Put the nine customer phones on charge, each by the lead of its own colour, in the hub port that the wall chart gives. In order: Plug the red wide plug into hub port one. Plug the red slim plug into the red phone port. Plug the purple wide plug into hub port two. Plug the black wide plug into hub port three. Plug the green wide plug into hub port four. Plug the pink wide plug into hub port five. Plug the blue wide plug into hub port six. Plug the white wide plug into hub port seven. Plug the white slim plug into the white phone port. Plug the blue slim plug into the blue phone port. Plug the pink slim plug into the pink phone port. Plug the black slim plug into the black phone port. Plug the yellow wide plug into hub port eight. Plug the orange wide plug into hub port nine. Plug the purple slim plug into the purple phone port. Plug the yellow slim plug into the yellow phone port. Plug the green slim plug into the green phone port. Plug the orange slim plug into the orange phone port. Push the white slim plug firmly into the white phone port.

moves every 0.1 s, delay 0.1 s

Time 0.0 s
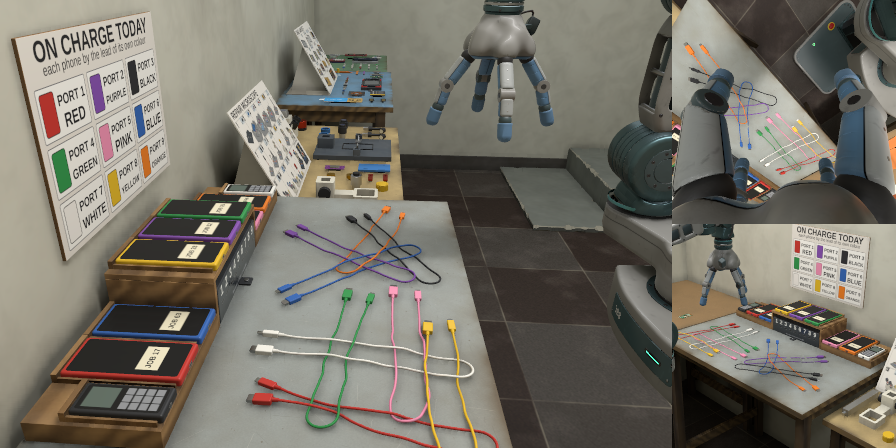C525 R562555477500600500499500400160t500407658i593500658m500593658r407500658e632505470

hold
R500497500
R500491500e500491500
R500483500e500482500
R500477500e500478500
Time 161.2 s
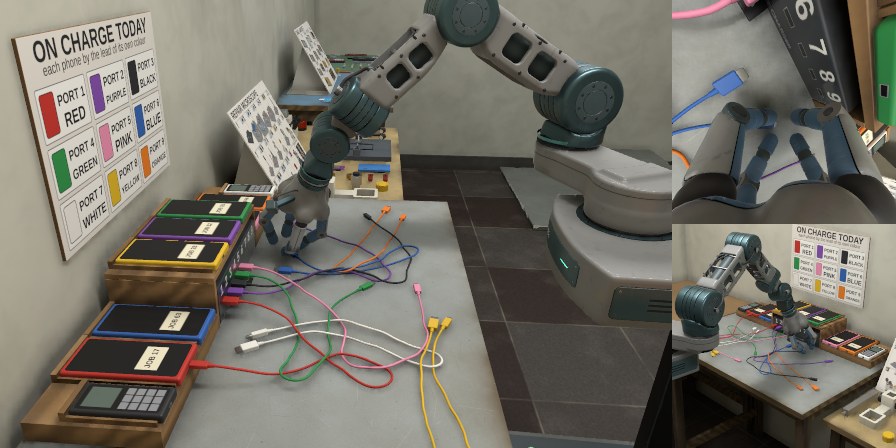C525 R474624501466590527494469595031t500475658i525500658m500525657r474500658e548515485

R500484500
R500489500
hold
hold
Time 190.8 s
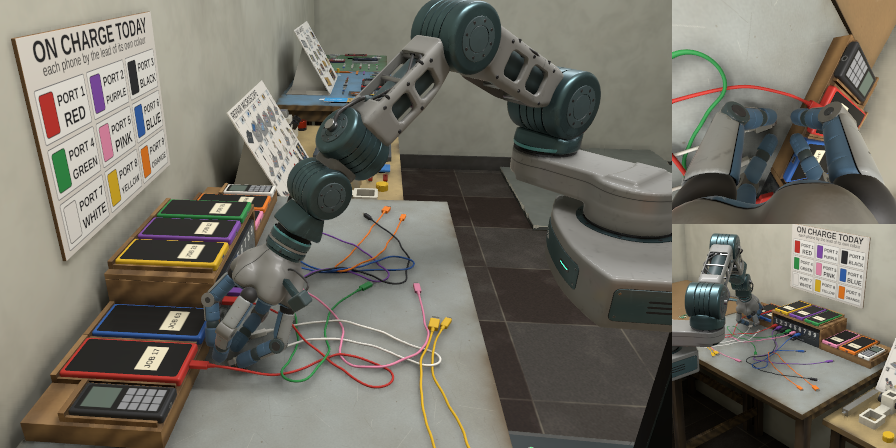C525 R461622413451584477416462538032t500474657i526500657m500525657r474500657e541521456

R500489500
R500496500
hold
hold
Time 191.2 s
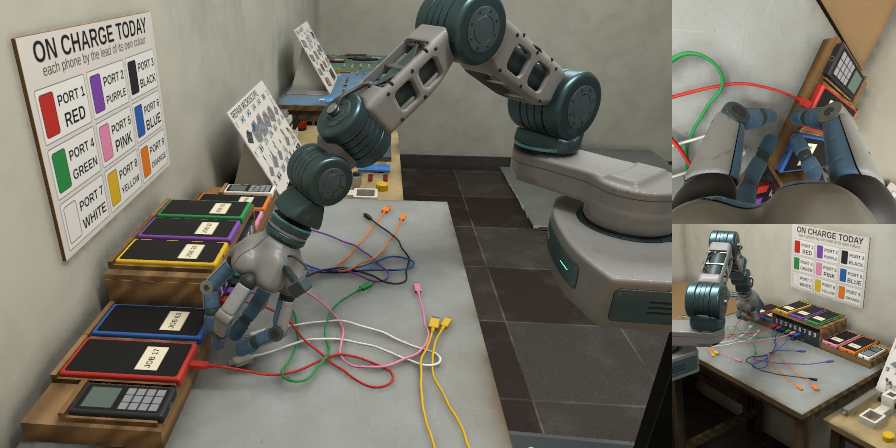C525 R461618413451584477416462538032t500474657i526500657m500525657r474500657e542518457

R503489503499501501500t500505500i495500500m500496500r504500500
R506478506497503503500
R510472509494504506500m500496500
R512474512493506507500t500501500i499500500m500499500r501500500
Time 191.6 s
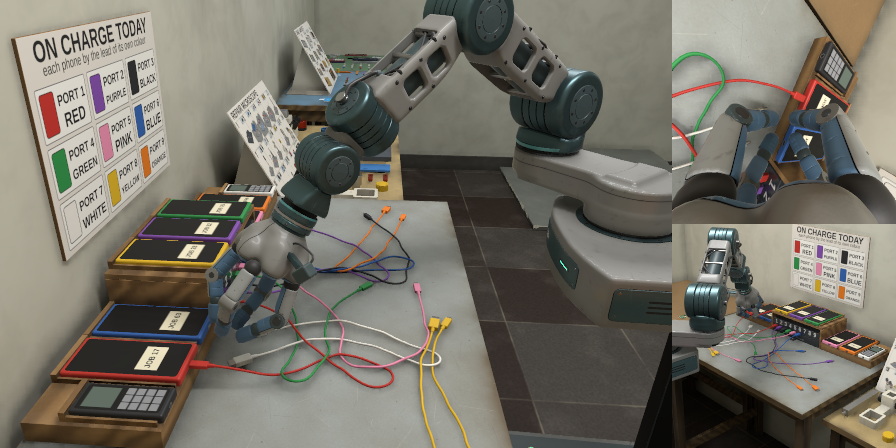C525 R463611414447582476418460542025t500478657i522500657m500522657r477500657e545515459

R514485514492507509500t500504498i494500497m500494497r506500498
R515499514491508510500t500501500i499500500m500499500r502500501
R515515514492508509500t500503499i495500499m500496499r504500499
R513527512494507508500t500505498i492500497m500492497r507500497
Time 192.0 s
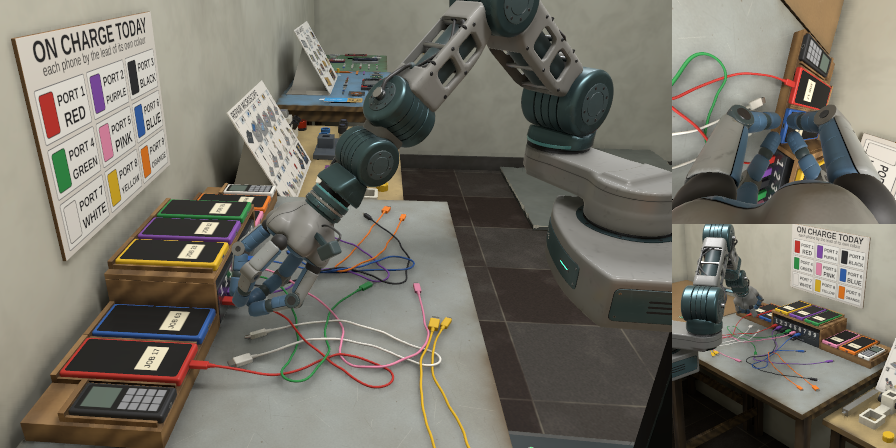C525 R469607420434570472429456556019t500481657i519500656m500519656r480500657e555510464

R510528509495505506500t500499501i502500501m500501501r499500501
R507523506497503504500
R503513504
R501505500m500503501
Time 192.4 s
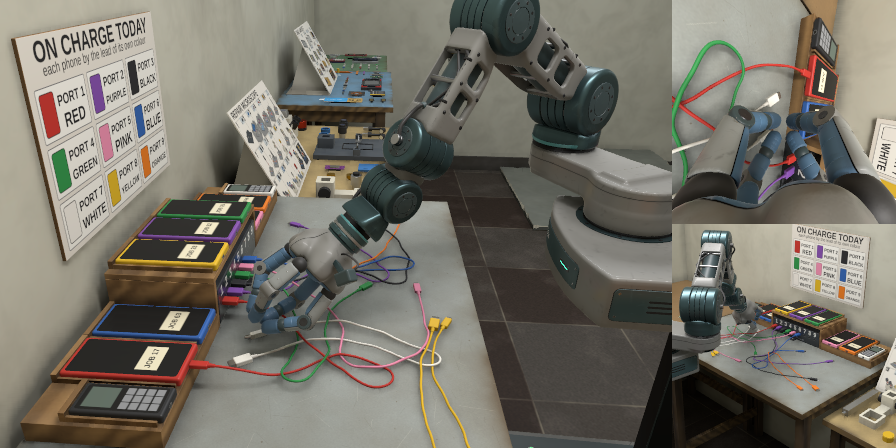C525 R472617424428563473437454563019t500481657i519500657m500518657r481500657e555516461

Rt500499500r499500500
hold
R499500498
R494502492499499501500
R489504485499498501500e493511494
